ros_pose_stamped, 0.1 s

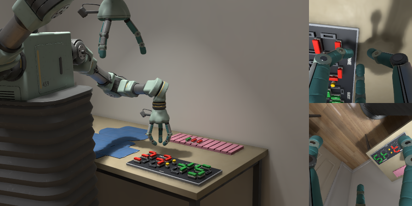R 383 -65 506, 0 0 -100, 0 100 0, 142, tips 0 -82 147, 71 41 147, -71 41 147. L 331 431 69, -1 -1 -100, -27 96 0, 30, tips 0 23 147, 20 -12 146, -20 -12 146. Base. Camera 898 -1109 590, -35 91 -21, 94 35 -3
right_pose: {position: {x: 0.3825, y: -0.0647, z: 0.5064}, orientation: {x: 0.000, y: -1.000, z: 0.001, w: 0.001}}
right_gripper: {position: 0.1421}
right_thumb: {thumb_x: 0.0000, thumb_y: -0.0818, thumb_z: 0.1467}
right_index: {index_x: 0.0707, index_y: 0.0408, index_z: 0.1467}
right_middle: {middle_x: -0.0707, middle_y: 0.0408, middle_z: 0.1467}
left_pose: {position: {x: 0.3309, y: 0.4308, z: 0.0686}, orientation: {x: 0.136, y: -0.991, z: 0.003, w: 0.004}}
left_gripper: {position: 0.0304}
left_thumb: {thumb_x: 0.0000, thumb_y: 0.0230, thumb_z: 0.1469}
left_index: {index_x: 0.0197, index_y: -0.0120, index_z: 0.1461}
left_middle: {middle_x: -0.0202, middle_y: -0.0121, middle_z: 0.1464}
base: {forward: 0.0000, left: 0.0000, turn_left: 0.000}

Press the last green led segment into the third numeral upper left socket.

right_pose: {position: {x: 0.3825, y: -0.0649, z: 0.5065}, orientation: {x: 0.000, y: -1.000, z: 0.001, w: 0.001}}
left_pose: {position: {x: 0.3576, y: 0.5048, z: 0.0689}, orientation: {x: 0.300, y: -0.954, z: 0.000, w: 0.001}}
left_gripper: {position: 0.0306}
left_index: {index_x: 0.0200, index_y: -0.0127, index_z: 0.1457}
left_middle: {middle_x: -0.0205, middle_y: -0.0121, middle_z: 0.1463}
base: {forward: 0.0002, left: 0.0000, turn_left: 0.000}
